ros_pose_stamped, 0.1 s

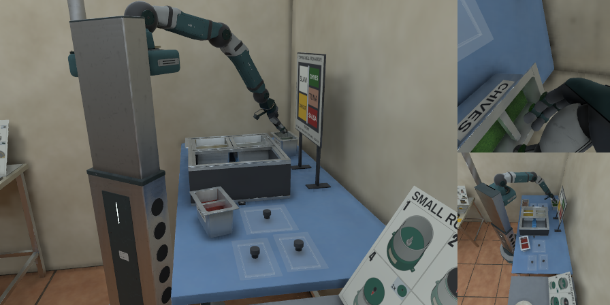R 705 -283 896, 13 -65 -75, 86 45 -24, 30, tips 15 24 124, 24 69 126, 7 69 125. Base. Camera -903 -897 1326, 82 48 -30, 50 -87 -4
pose: {position: {x: 0.7051, y: -0.2828, z: 0.8963}, orientation: {x: 0.447, y: 0.821, z: -0.271, w: 0.228}}
gripper: {position: 0.0300}
thumb: {thumb_x: 0.0150, thumb_y: 0.0241, thumb_z: 0.1243}
index: {index_x: 0.0236, index_y: 0.0693, index_z: 0.1256}
middle: {middle_x: 0.0069, middle_y: 0.0689, middle_z: 0.1255}
base: {forward: 0.0000, left: 0.0000, turn_left: 0.000}

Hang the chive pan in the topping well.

pose: {position: {x: 0.7062, y: -0.2825, z: 0.8791}, orientation: {x: 0.447, y: 0.822, z: -0.271, w: 0.228}}
gripper: {position: 0.0301}
thumb: {thumb_x: 0.0151, thumb_y: 0.0239, thumb_z: 0.1243}
index: {index_x: 0.0235, index_y: 0.0693, index_z: 0.1256}
